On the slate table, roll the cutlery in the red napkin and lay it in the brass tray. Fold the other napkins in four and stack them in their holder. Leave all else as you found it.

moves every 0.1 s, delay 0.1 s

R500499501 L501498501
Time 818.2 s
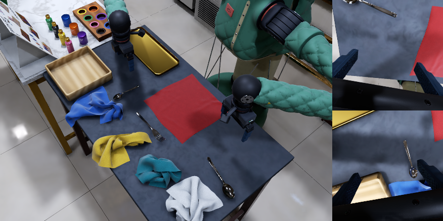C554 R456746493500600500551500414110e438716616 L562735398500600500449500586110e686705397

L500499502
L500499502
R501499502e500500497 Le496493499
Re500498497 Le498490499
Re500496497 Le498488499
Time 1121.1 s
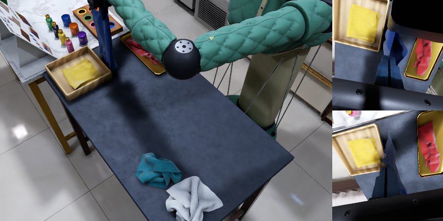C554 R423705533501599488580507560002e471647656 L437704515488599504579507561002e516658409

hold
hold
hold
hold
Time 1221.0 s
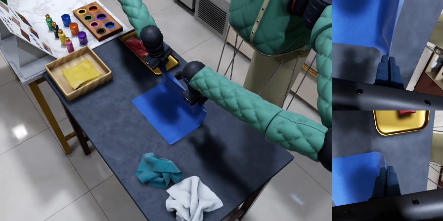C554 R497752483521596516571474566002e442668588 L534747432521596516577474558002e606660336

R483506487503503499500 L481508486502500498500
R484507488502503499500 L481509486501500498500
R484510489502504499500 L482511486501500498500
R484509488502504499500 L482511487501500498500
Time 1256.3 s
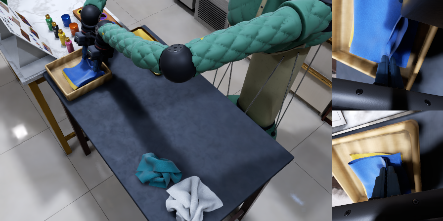C554 R404766518474592470574539555002e462669644 L419764497465592482573539557002e514668415

R503502501500500501500 L503502501499500501500
R504502501499500502516 L504502501499500501516
R504499502 L505499502e497502507
R504494503500501500522e498500497 L505494502500500501522
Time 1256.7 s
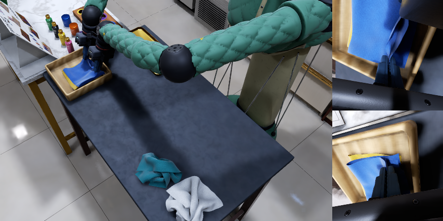C554 R404767519472591470573540555011e463670645 L420766497464591481572540556013e514668415

R504487502501500499500e497495496 L504487503501500500500
R504481501502500498503 L504481501501500498503
R504477500502500497500 L503478499502500497500
R503476500503500497500 L503477499503500497500
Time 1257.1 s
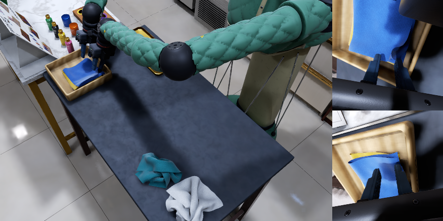C554 R405762519474592471574538555027e463667646 L421760498465592482573539557027e514664414

R503472497504500495500 L504474496504500495500
R503470494505500493503 L505472493505500493500
R503472493506499493500 L506475490505501493500
R504476493505499493500e489490482 L506478491505501493503e504498492
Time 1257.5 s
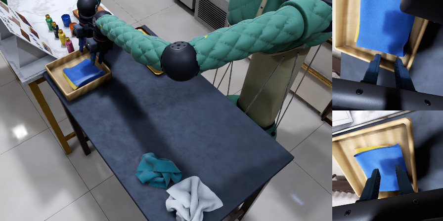C554 R406750518483596478577527557030e462663643 L423749495474596489576528559027e517661408

R504482494504500495500e490493484 L505484493504500495500e502498497
R502488496503500497500 L504490495503500497500e499503501
hold
R501497500
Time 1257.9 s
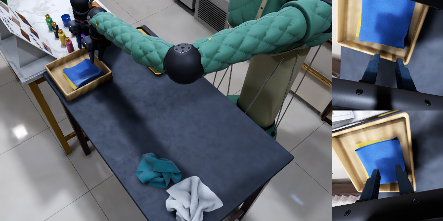C554 R407745516488598482578521559030e460661640 L424745493479598493577521560030e518659406

hold
hold
L502498499
hold
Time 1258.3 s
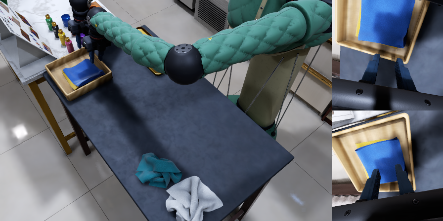C554 R407745516488598482578521559030e460660640 L424745493479598493578521560030e518659405

hold
hold
R503497497 L504497496500500499500
R505495492501499500500 L507495489500501499500
